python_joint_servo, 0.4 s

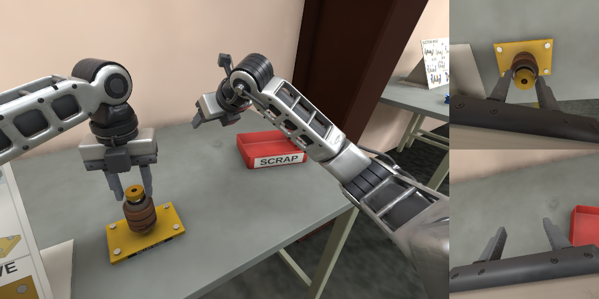R joints 51 45 -27 105 -137 85 28, 581 -291 178, 74 3 -67, 4 -100 0, 66. L joints 91 -4 -80 61 86 -100 -135, 481 -70 119, 0 0 -100, -34 -94 0, 43. Torso joints 369. Base. Camera 116 -48 414, 72 -45 -53, -53 -85 0
right.servo_j([0.895, 0.787, -0.463, 1.839, -2.395, 1.490, 0.489])
right.gripper.move(0.066)
left.servo_j([1.589, -0.078, -1.390, 1.066, 1.501, -1.740, -2.354])
left.gripper.move(0.043)
torso.move(0.369)
base.move(0.000, 0.000, 0.000)

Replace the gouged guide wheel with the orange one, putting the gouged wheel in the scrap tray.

left.gripper.move(0.000)
